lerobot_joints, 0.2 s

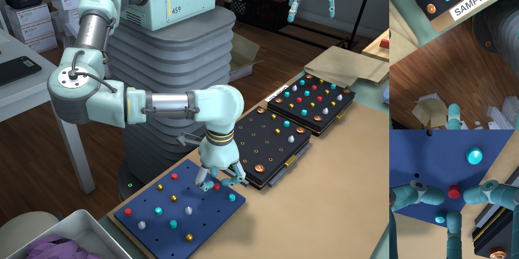R joints 69 49 -82 102 -137 102 116, 479 -270 56, 0 0 -100, 8 100 0, 24, tips 0 -20 132, 18 10 132, -17 10 133. L joints 105 65 -80 131 -116 130 -68, 343 295 304, 0 0 -100, 0 -100 0, 142, tips 0 82 147, 71 -41 147, -71 -41 147. Torso joints 334. Base. Camera 796 -679 661, -53 55 -64, 72 70 1
{"right_j1.pos": 68.9, "right_j2.pos": 49.2, "right_j3.pos": -82.3, "right_j4.pos": 102.4, "right_j5.pos": -136.9, "right_j6.pos": 101.9, "right_j7.pos": 115.6, "right_grip.pos": 17, "right_thumb_x.pos": 0.0, "right_thumb_y.pos": -20.1, "right_thumb_z.pos": 132.3, "right_index_x.pos": 17.7, "right_index_y.pos": 10.2, "right_index_z.pos": 132.4, "right_middle_x.pos": -17.2, "right_middle_y.pos": 10.2, "right_middle_z.pos": 132.7, "left_j1.pos": 104.6, "left_j2.pos": 64.9, "left_j3.pos": -80.0, "left_j4.pos": 130.7, "left_j5.pos": -116.5, "left_j6.pos": 129.5, "left_j7.pos": -68.0, "left_grip.pos": 100, "left_thumb_x.pos": 0.0, "left_thumb_y.pos": 82.0, "left_thumb_z.pos": 146.6, "left_index_x.pos": 71.1, "left_index_y.pos": -41.1, "left_index_z.pos": 146.5, "left_middle_x.pos": -71.1, "left_middle_y.pos": -41.0, "left_middle_z.pos": 146.5, "t1.pos": 333.6, "forward.pos": 0.0, "left.pos": 0.0, "turn_left.pos": 0.0}

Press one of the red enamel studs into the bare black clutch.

{"right_j1.pos": 66.8, "right_j2.pos": 48.7, "right_j3.pos": -82.3, "right_j4.pos": 101.1, "right_j5.pos": -137.7, "right_j6.pos": 99.8, "right_j7.pos": 116.1, "right_grip.pos": 17, "right_thumb_x.pos": 0.0, "right_thumb_y.pos": -19.7, "right_thumb_z.pos": 131.9, "right_index_x.pos": 17.9, "right_index_y.pos": 10.4, "right_index_z.pos": 132.6, "right_middle_x.pos": -16.6, "right_middle_y.pos": 10.0, "right_middle_z.pos": 132.2, "left_j1.pos": 104.6, "left_j2.pos": 64.9, "left_j3.pos": -80.0, "left_j4.pos": 130.7, "left_j5.pos": -116.5, "left_j6.pos": 129.5, "left_j7.pos": -68.0, "left_grip.pos": 100, "left_thumb_x.pos": 0.0, "left_thumb_y.pos": 82.0, "left_thumb_z.pos": 146.6, "left_index_x.pos": 71.1, "left_index_y.pos": -41.1, "left_index_z.pos": 146.5, "left_middle_x.pos": -71.1, "left_middle_y.pos": -41.0, "left_middle_z.pos": 146.5, "t1.pos": 333.6, "forward.pos": 0.0, "left.pos": 0.1, "turn_left.pos": 0.0}
